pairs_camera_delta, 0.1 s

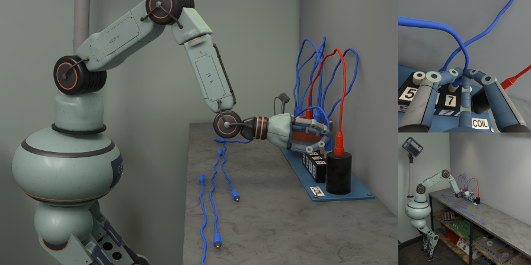R 323 9 1157, 99 12 -10, -13 28 -95, 1, tips 0 -13 146, 5 3 146, -3 5 142. Base. Camera 432, -5 -97 -25

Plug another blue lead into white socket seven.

position x=+0 y=+4 z=+0 rotation rx=+0.0 ry=-0.1 rz=+0.8 grip=+43 thumb thumb_x=+0 thumb_y=+34 thumb_z=-25 index index_x=-39 index_y=-23 index_z=-44 middle middle_x=+27 middle_y=-19 middle_z=-30 | base forward=+0 left=+0 turn_left=+0.0
